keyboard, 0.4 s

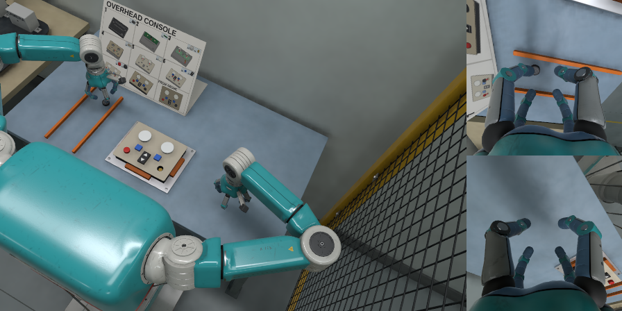R 115 1056 459, 0 100 0, -89 0 46, 59, tips 0 -36 123, 37 0 123, 0 36 123, -36 0 123. L -346 1075 841, 0 100 -1, 49 -1 -87, 46, tips 0 30 123, 29 0 123, 0 -30 123, -30 0 123. Base. Camera 1166, 10 86 49, 99 -12 0

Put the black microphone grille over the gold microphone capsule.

L> a13 f37 w25 e10
